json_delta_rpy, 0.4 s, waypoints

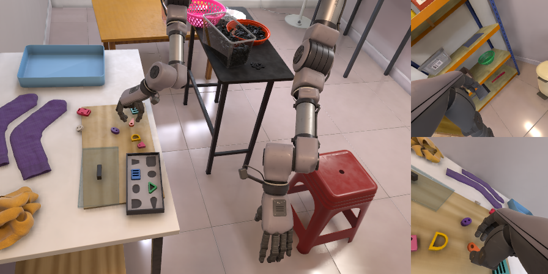R 102 -396 42, 0 0 -100, -12 -99 0, 29, tips 15 25 124, 22 69 125, 5 69 125, -11 40 66, -27 38 60. L 622 -23 104, 0 0 -100, -100 0 0, 96, tips 15 12 123, 26 -105 124, 5 -106 125, -16 -106 122, -40 -102 103. Base. Camera 1082 -308 916, -71 14 -69, 8 99 12

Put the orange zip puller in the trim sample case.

{"right": {"position": {"x": 0.3, "y": -0.1, "z": -18.2}, "rotation": {"roll": 0.0, "pitch": 0.0, "yaw": -0.5}, "grip": 0.31, "thumb": {"thumb_x": 0.0, "thumb_y": 0.4, "thumb_z": 0.0}, "index": {"index_x": -0.1, "index_y": 0.1, "index_z": 0.0}, "middle": {"middle_x": 0.0, "middle_y": 0.1, "middle_z": 0.0}, "ring": {"ring_x": 0.0, "ring_y": 0.0, "ring_z": 0.1}, "little": {"little_x": 0.0, "little_y": 0.0, "little_z": 0.1}}, "left": {"position": {"x": 0.0, "y": 0.2, "z": -0.2}}, "base": {"forward": 0.2, "left": 0.0, "turn_left": 0.0}}
